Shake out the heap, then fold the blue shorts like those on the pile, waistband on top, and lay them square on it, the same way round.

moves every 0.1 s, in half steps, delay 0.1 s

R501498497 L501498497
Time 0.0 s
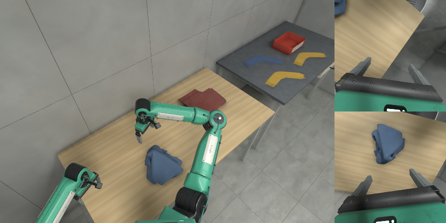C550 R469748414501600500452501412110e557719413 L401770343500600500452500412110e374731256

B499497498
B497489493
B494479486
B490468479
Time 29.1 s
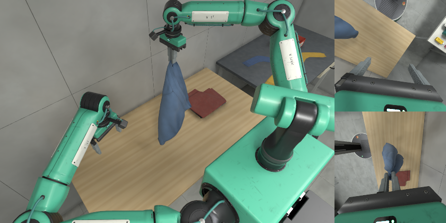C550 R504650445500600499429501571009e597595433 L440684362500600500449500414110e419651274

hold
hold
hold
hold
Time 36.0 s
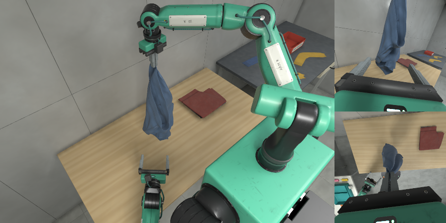C550 R484650438500600500570500571004e577593422 L482738376502502600600502498110e482738228

L506500499
hold
hold
hold
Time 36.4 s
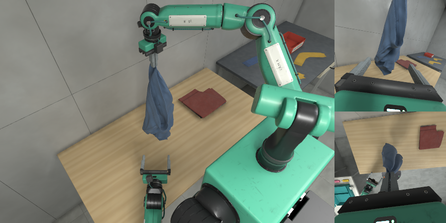C550 R484650438500600500571500570004e576593422 L483739376501500600600500499110e484739228

hold
hold
hold
hold
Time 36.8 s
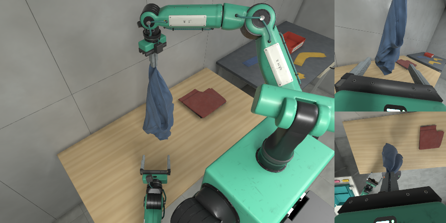C550 R484650437500600500571500570004e576593422 L483739376501500600600500499110e484739228

hold
L510494507500498500500
L517490514500494500496
L522488519500492500500
L525486521500492500497e565538532
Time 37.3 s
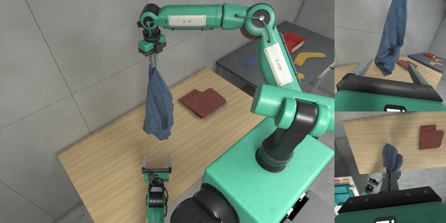C550 R484650437500600500571500570004e576593422 L484738378498500600600500502106e488742230

L525484526500492500500e579542538
L524482528500490500497e590542547
L525482530500488500500e597538552
L524482533500488500497e602534559
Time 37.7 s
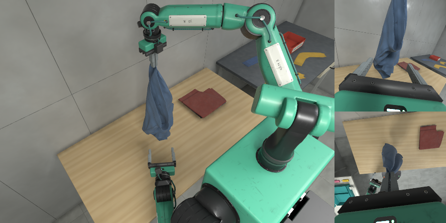C550 R484650438500600500571500570004e576593422 L489735384491500600600500509100e505750237

L522482534501488502500e607528565
L520482535501488502496e610518571
L519484535500486500500e609510573
L515486537500486500496e608500576
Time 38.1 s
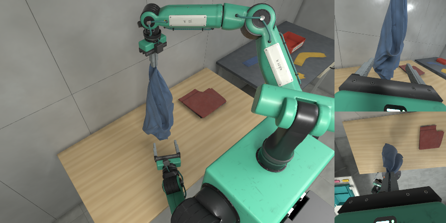C550 R484650438500600500571500570004e576593422 L494731392482500598598500518093e529756250

L512488536500486500500e601494577
L508488532500488500496e584488567
R501498497 L506492517500492500500e545492541
L502496504e513498514
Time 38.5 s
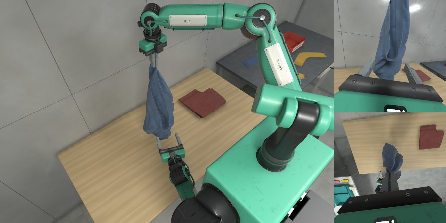C550 R484650438500600500571500570004e576593422 L496729399473500596596500527085e550755265

hold
hold
hold
hold
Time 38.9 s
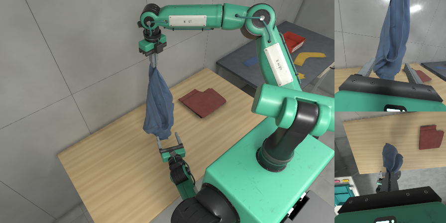C550 R484650438500600500571500570004e576593422 L496729399472500596596500528085e552754267

hold
hold
hold
hold
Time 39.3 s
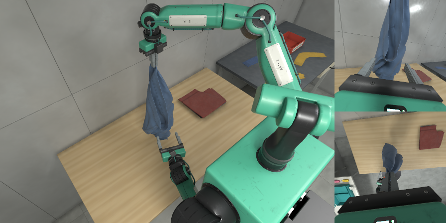C550 R484650438500600500571500570004e576593422 L496729400472500596596500528085e552754267

hold
hold
hold
hold
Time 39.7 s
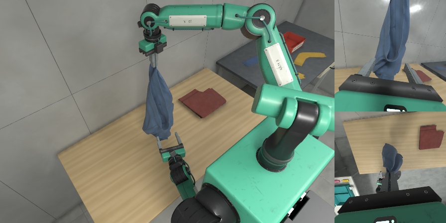C550 R484650438500600500571500570004e576593422 L496729400472500596596500528085e552754267

hold
hold
hold
hold
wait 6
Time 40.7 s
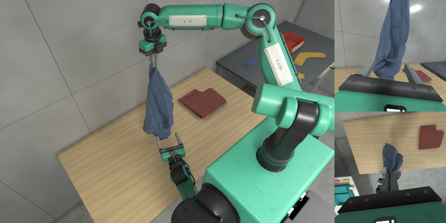C550 R484650438500600500571500570004e576593422 L496729400472500596596500528085e552754267

hold
hold
hold
hold
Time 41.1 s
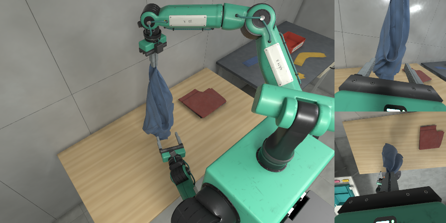C550 R484650438500600500571500570004e576593422 L496729400472500596596500528085e552754267

hold
hold
L501498506500502500495
L499498516
L496498524500502500500
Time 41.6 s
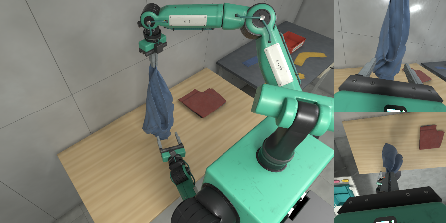C550 R484650438500600500571500570004e576593422 L496729400473500596596500527080e551754267

L493496528502504499500
L493496532
L492496535500504500500e466512536
L494496534500506500500e461512535
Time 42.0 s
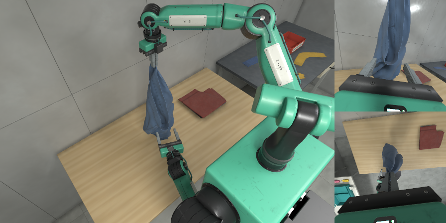C550 R484650438500600500571500570004e576593422 L494729407475500597597500525080e548756273

L494498534500506500500e466510536
L494498534500504500500e472506535
L494496529500504500500e474504534
L496496524e479504527
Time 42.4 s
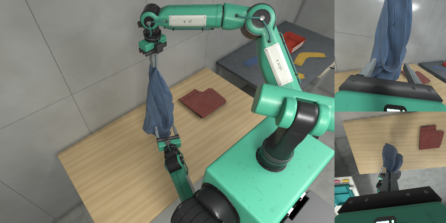C550 R484650438500600500571500570004e576593422 L493729415478500598598500522080e541758280

L498498519500502500500e481504522
L500498509e489502514
Le494500507
hold
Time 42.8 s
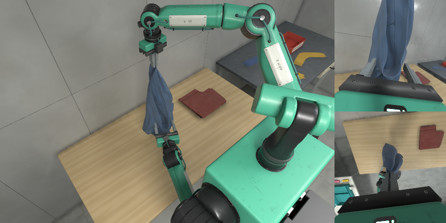C550 R484650438500600500571500570004e576593422 L492729419480500598598500520080e538759284

hold
L501498497
hold
hold
L500498496
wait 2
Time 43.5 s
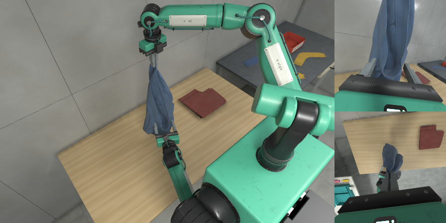C550 R484650438500600500571500570004e576593422 L491729419480500598598500520080e538759284

L501498497
hold
hold
L501498497500500500480
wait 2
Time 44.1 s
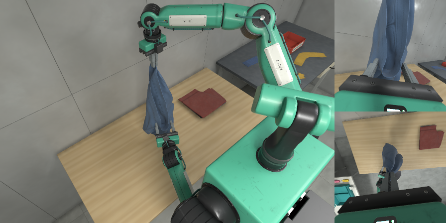C550 R484650438500600500571500570004e576593422 L491729419480500598598500520060e538759284

hold
L501498497501500502490
L501498497501500502490
L501498497500500500490
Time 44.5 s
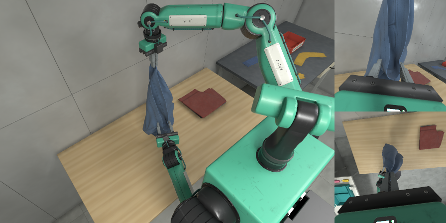C550 R484650438500600500571500570004e576593422 L491729419480500598598500520050e537759284

hold
hold
hold
L501498497500500500490
